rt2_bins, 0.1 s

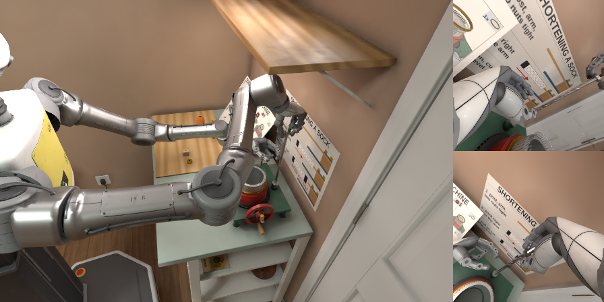R 826 -53 348, 7 -1 -100, 99 10 6, 19, tips 16 32 134, 26 66 134, 6 67 134, -11 45 62. L 825 2 187, 7 -100 0, -100 -7 6, 30, tips 15 -28 134, 26 -74 136, 7 -74 135, -11 -43 71. Base. Camera 345 -651 898, 30 69 -66, 93 -37 4

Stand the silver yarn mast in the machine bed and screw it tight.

0 128 127 128 128 128 167 208 128 128 128 128 128 129 129 129 129 128 127 133 128 128 128 128 128 128 183 128 128 128 128 128 128 128 128 128 128 128 128 128 128 128
